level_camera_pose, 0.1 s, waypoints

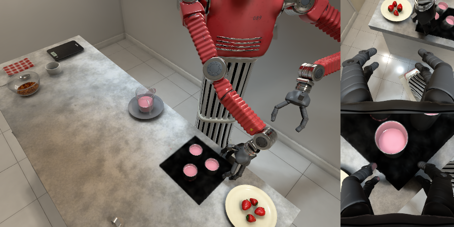R 256 912 514, -46 89 1, 3 0 100, 90, tips 18 -53 147, 18 53 147, -18 53 146, -18 -52 147. L 508 762 636, -36 75 -56, -84 0 54, 90, tips 19 53 147, 18 -53 147, -18 -53 146, -18 53 147. Camera 936, 0 74 67, 100 -1 0
R564728378454589501503500600090t500500500i500500500m500500500r500500500 L627691409464575444416500554090t500500500i500500500m500500500r500500500

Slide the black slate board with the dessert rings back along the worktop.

R562729379455589501501500600089t500501500r500499500 L627691409464575444416500554091
